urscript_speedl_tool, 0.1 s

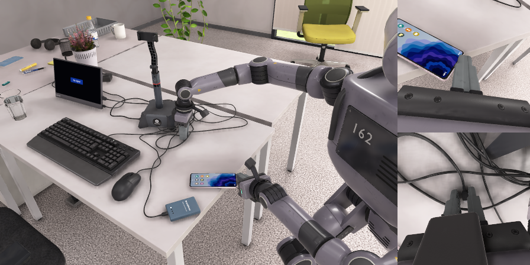R -85 736 1029, -6 100 2, 25 -1 97, 17. L 116 732 767, -32 44 84, 93 -1 36, 0. Camera 752, -2 58 82, 100 3 0

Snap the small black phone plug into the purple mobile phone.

speedl(in_tool([0.008, 0.002, 0.002, 0.00, 0.00, 0.00]), a=5) # right
rq_move(185) # right
speedl(in_tool([0.000, 0.000, 0.000, 0.00, 0.00, 0.00]), a=5) # left
rq_move(255) # left
